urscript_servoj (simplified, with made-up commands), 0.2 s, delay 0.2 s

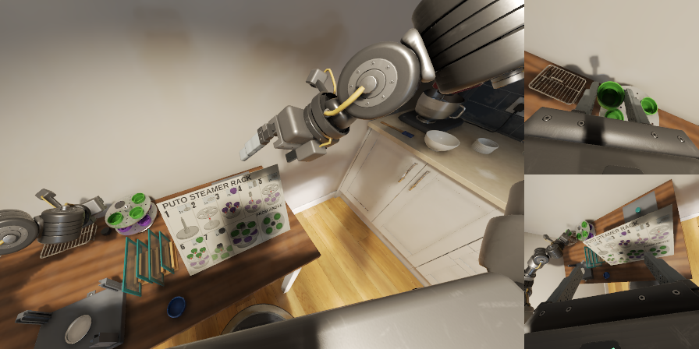R joints 127 35 -82 144 -63 5 21, 395 -80 1301, 39 50 -77, 27 -87 -42, 110. L joints 56 72 -76 113 -32 -62 -55, 567 515 1017, 72 39 -57, 47 -88 0, 46. Torso joints 841. Base. Camera 129 -15 1537, 67 -12 -73, -18 -98 0
right: servoj([2.2180, 0.6142, -1.4301, 2.5094, -1.1015, 0.0872, 0.3742])
right: rq_move(0)
left: servoj([0.9772, 1.2485, -1.3275, 1.9724, -0.5600, -1.0825, -0.9646])
left: rq_move(148)
set_torso([0.841])
set_base([0.000, 0.000, 0.0000])

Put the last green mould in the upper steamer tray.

right: servoj([2.1507, 0.6021, -1.3263, 2.5131, -1.1840, 0.1029, 0.3872])
left: servoj([0.9744, 1.2560, -1.3302, 1.9766, -0.5482, -1.0806, -0.9721])
left: rq_move(151)
set_base([0.000, 0.000, -0.0236])
